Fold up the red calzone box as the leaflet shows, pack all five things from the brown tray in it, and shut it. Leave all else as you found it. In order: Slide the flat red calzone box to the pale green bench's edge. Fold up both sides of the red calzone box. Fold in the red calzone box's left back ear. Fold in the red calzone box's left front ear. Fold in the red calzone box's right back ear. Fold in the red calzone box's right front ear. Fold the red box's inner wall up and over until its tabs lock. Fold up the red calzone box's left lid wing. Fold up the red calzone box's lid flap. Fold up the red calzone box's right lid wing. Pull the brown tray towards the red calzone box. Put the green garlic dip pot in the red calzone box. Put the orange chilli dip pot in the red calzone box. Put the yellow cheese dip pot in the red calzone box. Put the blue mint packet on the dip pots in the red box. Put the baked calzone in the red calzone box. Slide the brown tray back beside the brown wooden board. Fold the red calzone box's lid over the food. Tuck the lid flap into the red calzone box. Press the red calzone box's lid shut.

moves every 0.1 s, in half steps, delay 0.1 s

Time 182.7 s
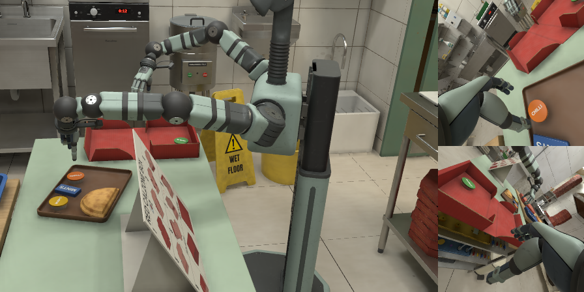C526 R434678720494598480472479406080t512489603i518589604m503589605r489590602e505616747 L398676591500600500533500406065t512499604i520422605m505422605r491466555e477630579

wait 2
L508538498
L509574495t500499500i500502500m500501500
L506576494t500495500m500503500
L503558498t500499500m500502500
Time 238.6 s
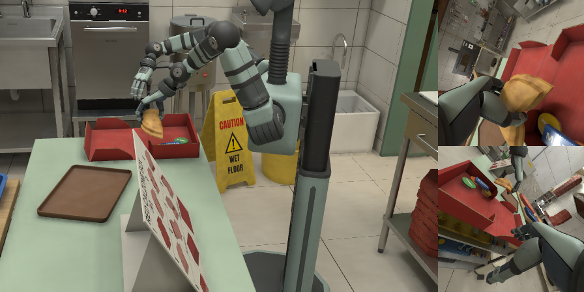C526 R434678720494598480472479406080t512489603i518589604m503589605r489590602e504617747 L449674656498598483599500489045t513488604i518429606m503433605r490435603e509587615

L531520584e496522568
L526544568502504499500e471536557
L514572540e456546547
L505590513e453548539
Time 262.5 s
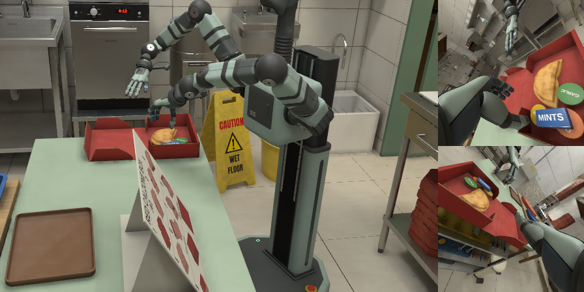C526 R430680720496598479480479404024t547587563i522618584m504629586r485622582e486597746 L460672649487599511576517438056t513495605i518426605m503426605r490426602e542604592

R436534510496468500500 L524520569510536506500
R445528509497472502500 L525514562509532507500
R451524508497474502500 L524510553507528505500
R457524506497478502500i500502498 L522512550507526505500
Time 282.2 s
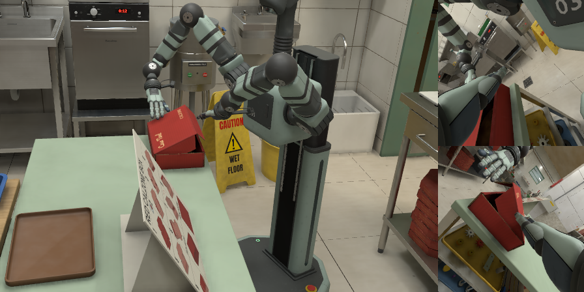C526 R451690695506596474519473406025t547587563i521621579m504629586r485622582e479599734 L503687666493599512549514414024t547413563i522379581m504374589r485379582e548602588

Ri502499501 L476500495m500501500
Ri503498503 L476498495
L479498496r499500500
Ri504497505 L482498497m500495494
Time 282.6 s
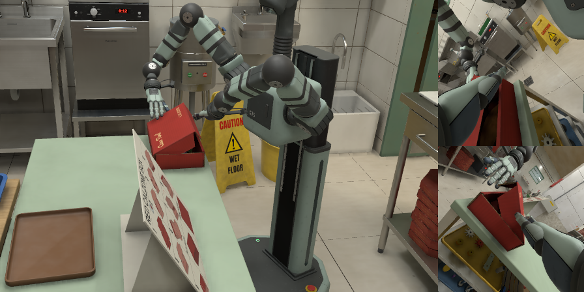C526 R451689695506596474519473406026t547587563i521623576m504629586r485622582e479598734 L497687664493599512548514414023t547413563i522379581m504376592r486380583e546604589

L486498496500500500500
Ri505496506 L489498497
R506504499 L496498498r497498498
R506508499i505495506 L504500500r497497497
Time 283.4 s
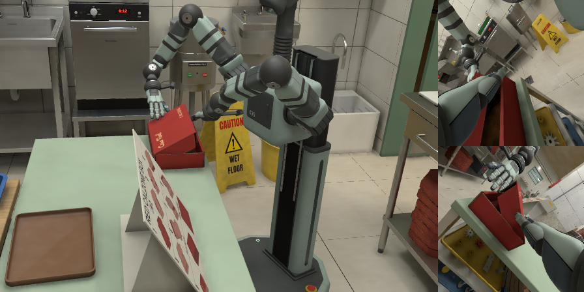C526 R451691695506596472519472406027t547587563i523625576m504629586r485622582e478600735 L495688664494599512548513413023t547413563i522379581m504375591r486380584e544605589

R503514498505498501500i504492509 L507508500r496496495
R502514499i503491510m499499501 L510506501r497495494
Ri503491511 L507502500
Ri502491511 Lr497494493
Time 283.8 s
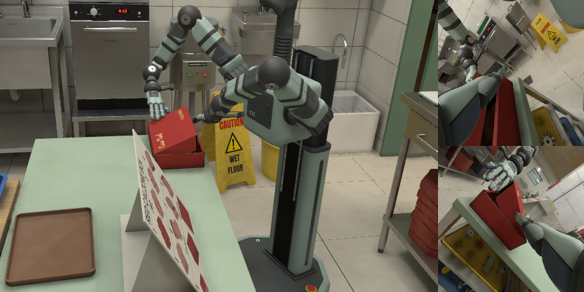C526 R451692695506596471519471406027t547587563i524625576m504630585r485622582e477601735 L497690664494599512548513413024t547413563i522379581m504374590r485380584e544605589

R504510500i502490511m500499501
Ri502490511 Lr498495493
Ri502489511 L502496499r498495493
Ri501489511 L528484504
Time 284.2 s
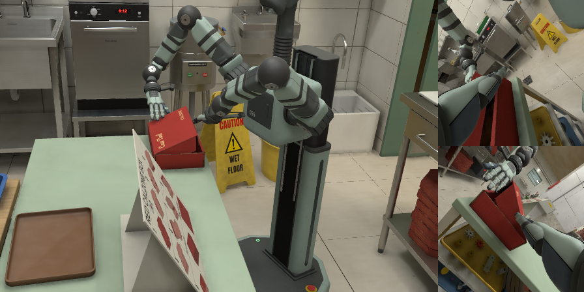C526 R451692694506595471519470407027t547587563i524624577m503629585r485622582e477601735 L497691664494599511548513413024t547413563i522379581m504374589r485379583e543605589

Ri501489511 L556468509r497494492
Ri501488511 L538468506
L499482498
Ri503489510 L474494495r497495492
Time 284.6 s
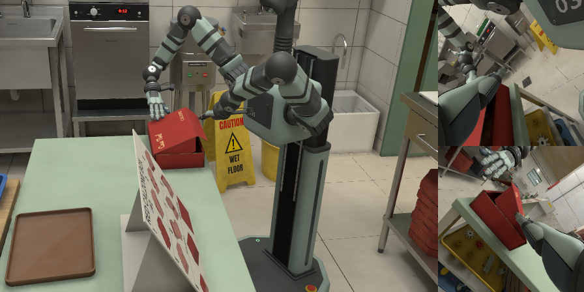C526 R452692694506595471519470407026t547587563i522623578m503629586r485622582e477601735 L504686666494599511548513413024t547413563i522379581m504374589r486378582e549601589

Ri504490510 L466498494r495494491
Ri504488512 L466496494
Ri505487514m502499502 L471496494r494495493
Ri505485515m502498503 L476496495r493495491
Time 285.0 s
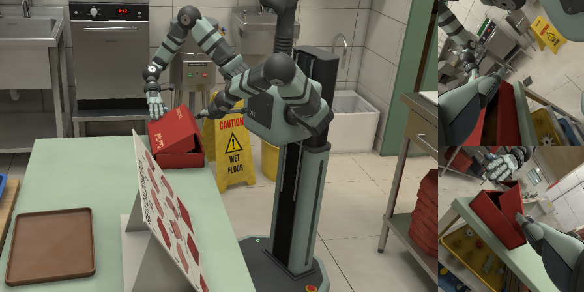C526 R451692694506595471519470406028t547587563i520625574m502630584r485622582e477601736 L499686665494599512548513413024t547413563i522379581m504374589r488378582e547603589

Ri506485516 L478494494m500501500r493495491e491510493
Ri506483517m502497504 L482494497m500497496r493495490
Ri506483518m503497504 L486494496r493495490
R505516501i507481519 L494496497r493495490
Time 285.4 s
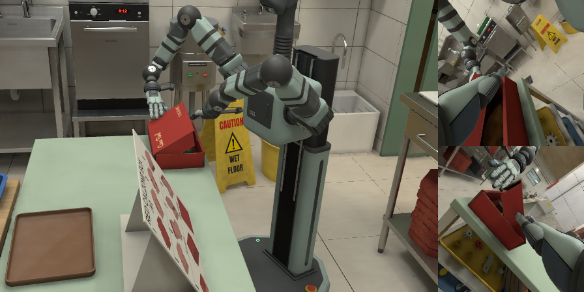C526 R451691694507595470518469407028t547587563i520626573m503631584r485622582e477601736 L494686664494599511548512413023t547413563i522379581m504376591r486379583e545604589

R505520501i507481520m502495505 L501498497r494494490
R503524501i507480521 L506502499r494494489
R503526501 L506504499m500501500r495494489
R503528501i505478522m501496504 L504508500r495494488
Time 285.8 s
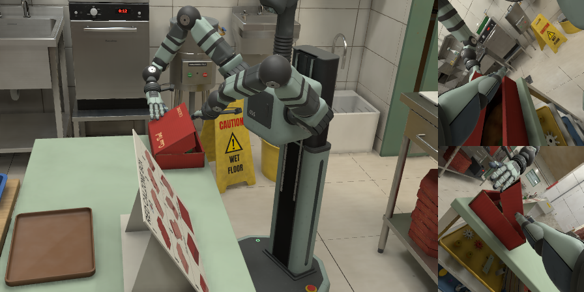C526 R451692694507595469519468407029t547587563i524627572m505631583r485622582e476602736 L495687664495599511548512413024t547413563i522379581m504374589r484379583e544604589

R500528500i504477523m500495505 L503508498r495493487
R500526500i503476524 L504506500m500495494r496493486
R501526502i501474525m499495505 L507506500r496493487
R501526502i501473526 Lm500495494r497492486
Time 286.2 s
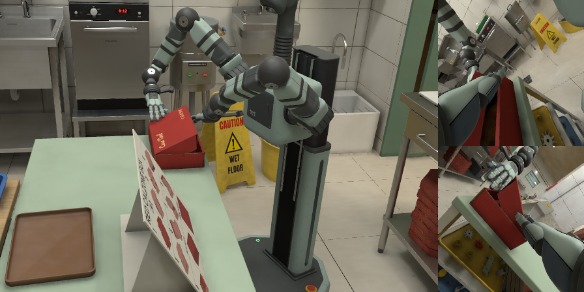C526 R451694694507594468519467408029t547587563i526627571m505631582r485622582e474604737 L496690664495599511548512413024t547413563i522379581m504374590r483380581e543606589

Ri500472527m499495506 Lm500497495r498492488
Rm499494507 L499494498m499497495r498492489
Ri499472527m499494508 Lm499498496r498491490
Rm499494508 Lm499498495
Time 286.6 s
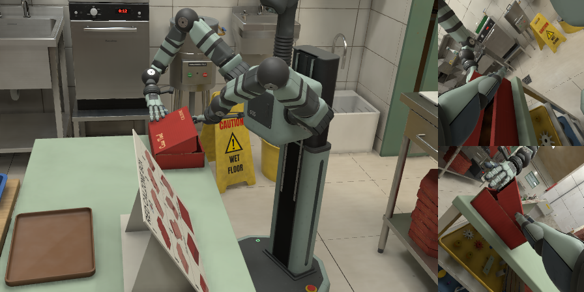C526 R451694694507594468520467408029t547587563i526627572m505631582r485622582e474604737 L497691664495599511548512413025t547413563i522379581m504372587r484380579e543606589

Ri498472526 L502490499r498491491
Ri498472526m499492509 L529476506
Rm500491510 L555462512m501500500
Ri499471526 L535466508r498492490
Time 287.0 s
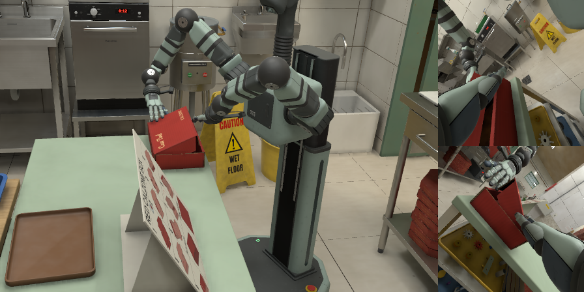C526 R451694694507594467520466408029t547587563i524627572m502631583r485622582e474604737 L499690665495599511548512413026t547413563i522379581m503371583r485380581e544604589

Ri499472520m501492508 L494484497m500500502r498497496
L473498493m500501502r502504507
Ri498476515m502494505 L470502492r502506509
Ri498477515m502495505 L474502495r502505508
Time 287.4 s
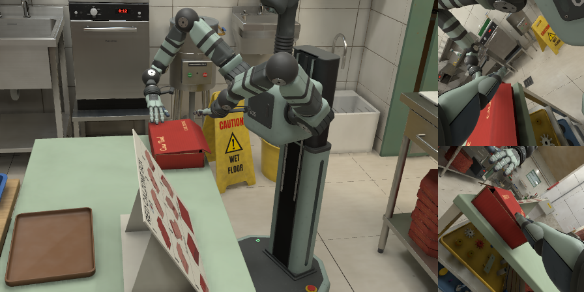C526 R451695694507595469520469407022t547587563i524617585m502626589r485622582e474604736 L500685665493599512548514414026t547413563i522379581m504370585r483373574e548602589

Ri497479514m502496504 L476500495
Ri497480514m502497503 L479500496
Ri497481513m503497503 L481500495
Ri497482513m503498502 L486500496
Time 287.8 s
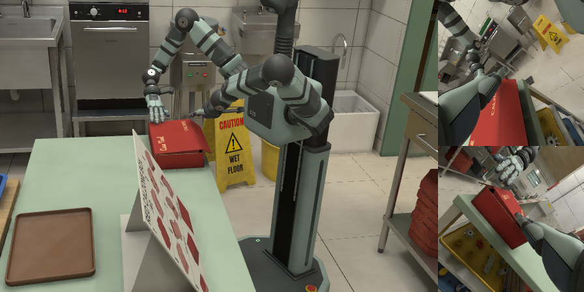C526 R451695694506595469520469407021t547587563i523617585m502626589r485622582e474604736 L495685664493599512548514414025t547413563i522379581m504371586r485378582e545604589

Rm503498502 L490500499
R499520503m503499501 L497502499
R498522504i497482513m503499501 L504504500
R497524502i497483513m503499501 L508508502
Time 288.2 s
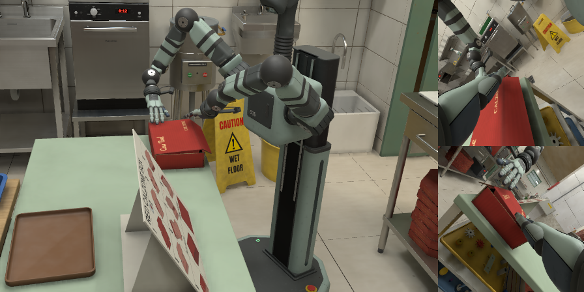C526 R451695694506595470520469407023t547587563i523618584m503627587r485622582e474604736 L493685663493599512548514414025t547413563i522379581m504371586r485378582e545604589

R497526502i497483513 L508512502
R494528501i496483514m503498502 L507514500
R494528501 L506514499
R496526500i495481516 L507514500
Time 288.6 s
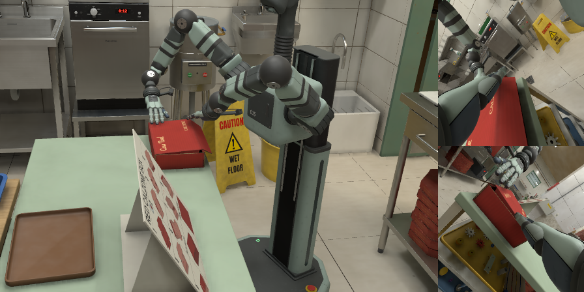C526 R450697694507595469521468408026t547587563i525622580m504631583r485622581e472606736 L495688664493599512548514414025t547413563i522379581m504371586r485378582e544605589

R495526499 L510514501
Ri494480518m501495506
Ri493479518r500498502
hold
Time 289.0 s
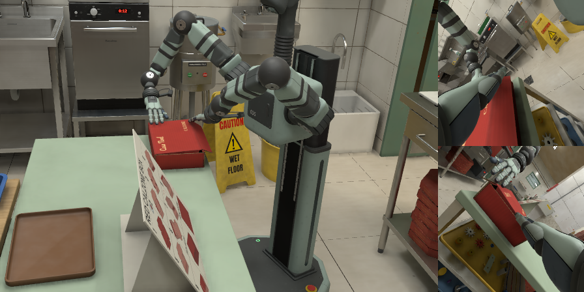C526 R450697694507594468521467408027t547587563i525623578m505632582r485623580e472607737 L496690665493599512548514414025t547413563i522379581m504371586r485378582e543606589

Rm500494507r500497503 L501500497
Ri493478519m500493508
Ri492477519
Rm500493509
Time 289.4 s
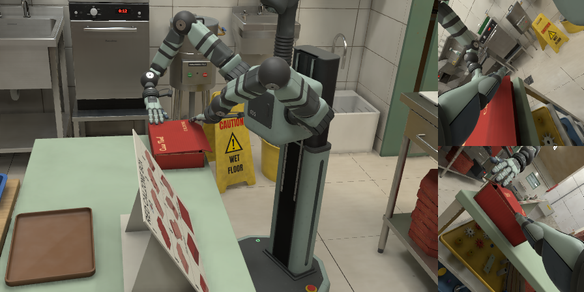C526 R450697694507594467521467408027t547587563i524623579m504631582r485623580e472607737 L496690664493599512548514414025t547413563i522379581m504371586r485378582e543606589

Ri492476519m501492509r500497504
Ri492475519m501491510r500497504
Rm501493508
Ri493475519m501492509
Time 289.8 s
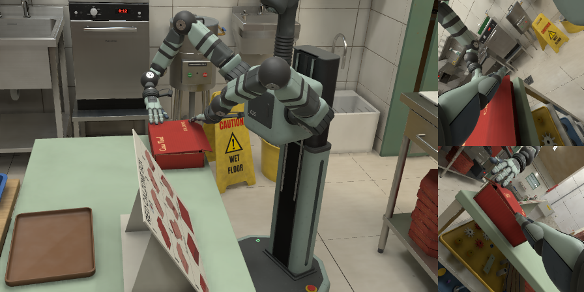C526 R450697694507594467522466408026t547587563i523621580m503630584r485622582e472607737 L496690664493599512548514414025t547413563i522379581m504371586r485378582e543606589

hold
Ri493475519
hold
L506496499
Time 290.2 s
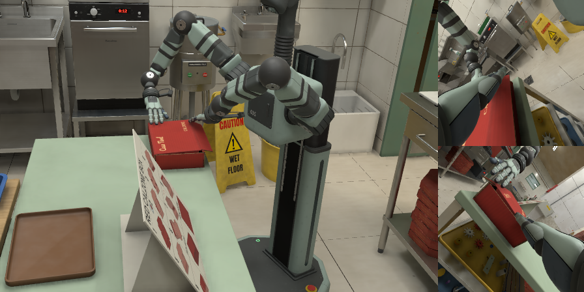C526 R450697694507594467521466408026t547587563i523621580m503630584r484622582e472607737 L496690664493599512548514414025t547413563i522379581m504371586r485378582e543606589

L535476505
R498520501i492474519r501497503 L564454511
R505504504 L578442515e569456499
R509490504 L571446514e566462501
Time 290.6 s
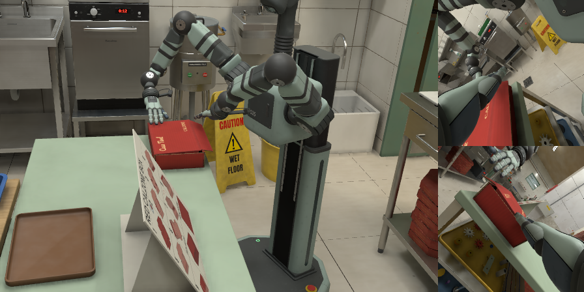C526 R450697694507594467522466408025t547587563i523621581m503630585r485621582e472607737 L503685666493599512548514414025t547413563i522379581m504371586r485378582e549601589

R508488502515502503500m503492507r501499501 L542468508e540478502
R505492504i496477514m503493506r500502498 L514490504e513494502
R499492505i497481512m502494504
R497490506i499484510m501497502r500502498 L499500503
